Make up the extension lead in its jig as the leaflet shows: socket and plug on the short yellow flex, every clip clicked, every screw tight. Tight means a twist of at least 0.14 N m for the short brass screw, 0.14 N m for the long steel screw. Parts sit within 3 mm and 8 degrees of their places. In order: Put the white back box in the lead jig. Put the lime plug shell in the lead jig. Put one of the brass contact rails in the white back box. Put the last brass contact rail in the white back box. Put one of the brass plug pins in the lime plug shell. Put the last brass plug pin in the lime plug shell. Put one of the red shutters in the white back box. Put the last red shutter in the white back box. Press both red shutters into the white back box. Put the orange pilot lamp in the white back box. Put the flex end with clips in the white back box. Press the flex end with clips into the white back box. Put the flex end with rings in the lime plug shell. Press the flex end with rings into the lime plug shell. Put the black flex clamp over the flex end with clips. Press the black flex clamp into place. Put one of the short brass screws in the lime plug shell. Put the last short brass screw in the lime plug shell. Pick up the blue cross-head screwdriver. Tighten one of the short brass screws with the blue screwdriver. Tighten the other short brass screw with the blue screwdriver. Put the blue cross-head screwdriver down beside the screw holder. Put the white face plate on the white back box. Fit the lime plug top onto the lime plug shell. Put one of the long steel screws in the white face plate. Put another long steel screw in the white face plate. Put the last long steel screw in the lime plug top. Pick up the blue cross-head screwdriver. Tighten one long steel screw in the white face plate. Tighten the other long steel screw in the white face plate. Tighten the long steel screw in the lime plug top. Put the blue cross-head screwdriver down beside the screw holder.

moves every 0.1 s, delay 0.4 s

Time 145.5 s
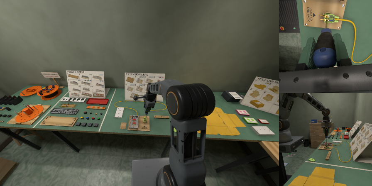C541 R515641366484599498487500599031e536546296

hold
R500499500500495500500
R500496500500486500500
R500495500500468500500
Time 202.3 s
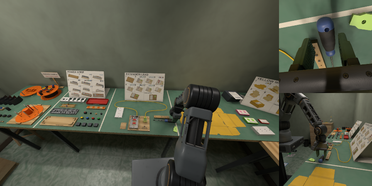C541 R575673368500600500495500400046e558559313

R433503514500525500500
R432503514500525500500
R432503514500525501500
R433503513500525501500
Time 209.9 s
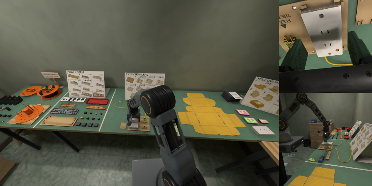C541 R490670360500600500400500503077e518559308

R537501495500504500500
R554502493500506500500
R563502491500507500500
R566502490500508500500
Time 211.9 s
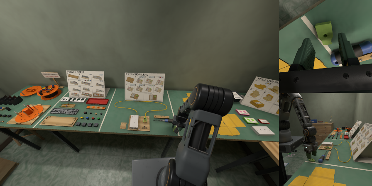C541 R577677349500600500407500536046e561555307

R499517498
R500510499
R500503500
hold
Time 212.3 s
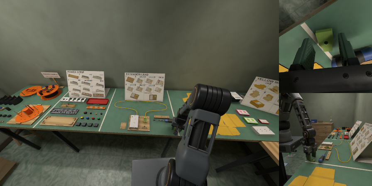C541 R576682347500600500407500537046e562557309

R500500500500500500475
hold
hold
hold
hold
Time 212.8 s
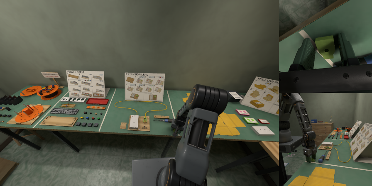C541 R576685346500600500407500537046e562559311

hold
hold
hold
hold
hold
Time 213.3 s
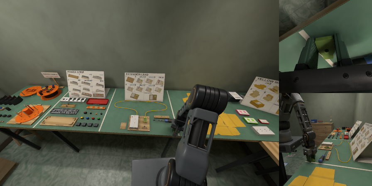C541 R576685346500600500407500537030e562559311

R500487500
R497476502500499500500
R481474507500497500500
R464479515499494500500
R452488521499492500500
R447496523500492500500
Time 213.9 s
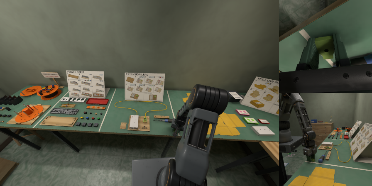C541 R576681346500600500407500537029e561555308

R445500524500491501500
R444500524500491501500
R444500525500491501500
R443501525500491500500
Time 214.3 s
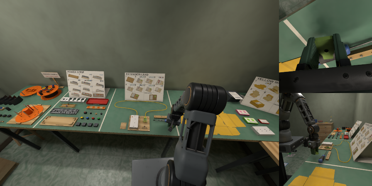C541 R560674353501600499404501528029e550553308

R444501524501491500500
R448501522501492501500
R460505517500494501500
R474509512500496501500
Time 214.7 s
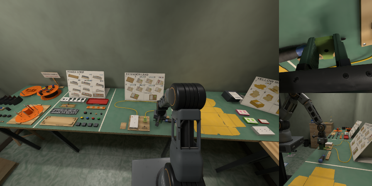C541 R539673362500600499401500517029e541556311

R488507506
R496502502500499500500
hold
hold
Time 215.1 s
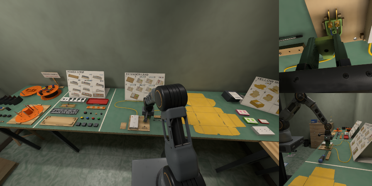C541 R516675371500600500400500505029e529562317

R501504491500502500500
R500508484500504500500
R500509486
R500509494500501500500
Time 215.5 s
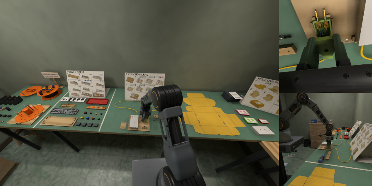C541 R514676372500600500400500503029e528563317

R500506499
R500502500
hold
hold
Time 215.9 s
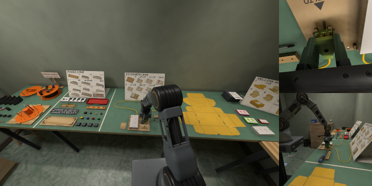C541 R514679367500600500400500507029e528563317

R500500500500500500510
R500500500500500500507
hold
hold
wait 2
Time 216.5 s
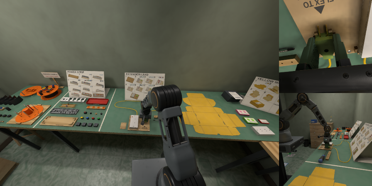C541 R514680367500600500400500507029e528563317

R500498500
R500493500
R501489501
R501488504
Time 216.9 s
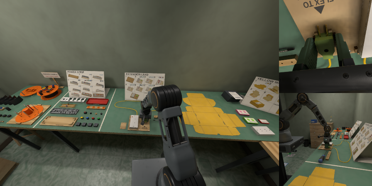C541 R514680367500600500400500507036e528563317

R501490508500501500476
R501494510
R500497509
R500499504
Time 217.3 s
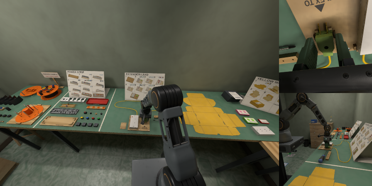C541 R514677368500600500400500507036e528561315

hold
hold
hold
hold
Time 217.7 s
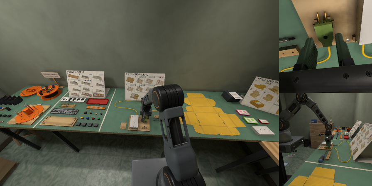C541 R514674371500600500400500508034e529562316

hold
R500505496
R500509493
R500510494
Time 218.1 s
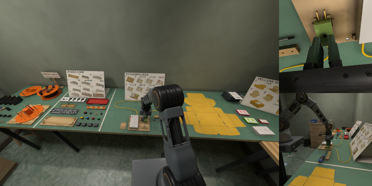C541 R514674371500600500400500508012e529561316

R500507497
R500504499
hold
hold
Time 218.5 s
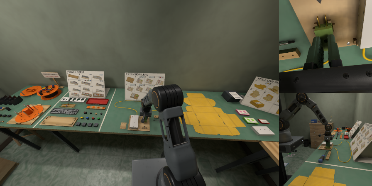C541 R514677369500600500400500508012e528562317

R500505500
R500509500
R500513500
R500515500
R500515500
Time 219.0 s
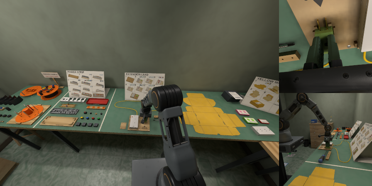C541 R514678369500600500400500508012e528563317

R500514500499499500500
R500508500
R500502500
R500501500
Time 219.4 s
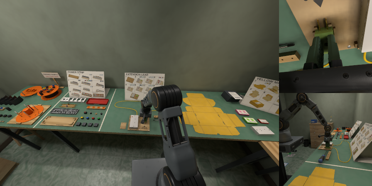C541 R514679370500600501400500508012e528563318

hold
hold
R502491501
R508483503500500500503
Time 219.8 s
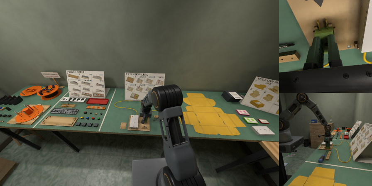C541 R514678369500600500400500507012e528562317

R525485508
R542494514500499500500
R552499518
R554500519500499500500
R553500518500499500500
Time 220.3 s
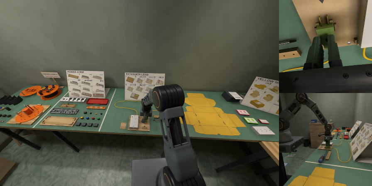C541 R516675370500600500400500507012e529561315

R550502517500498500500
R537506513
R522509508
R509507504
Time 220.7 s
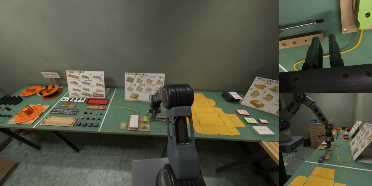C541 R536673377500600500400500506015e540562318

hold
R500500500
hold
R500501500
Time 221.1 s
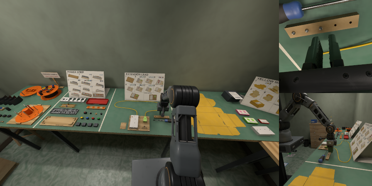C541 R552675382499600500400499504015e547566322

R500508498
R500514495
R500515496
R500512498
R500507499
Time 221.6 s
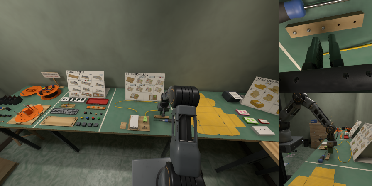C541 R553676383500600500400500504015e548567323

hold
hold
R500501500500500500485
hold
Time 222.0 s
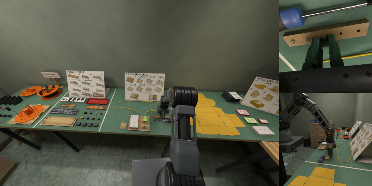C541 R553682381500600500400500504015e548569324

hold
hold
hold
hold
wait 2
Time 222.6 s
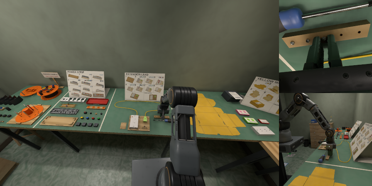C541 R553682381500600500400500504008e548569324

R498487499
R494473498
R474473490
R453482482
R440492477
R437497476
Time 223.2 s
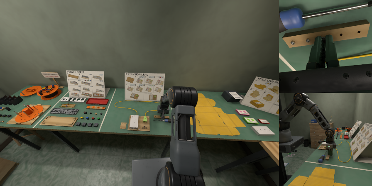C541 R553680381500600500400500504006e548568323

R437500475
R436500475
R435500475
R437500476
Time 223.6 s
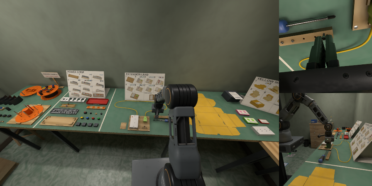C541 R532672373500600500400500504006e536559315

R446500480
R457500484
R475500491
hold
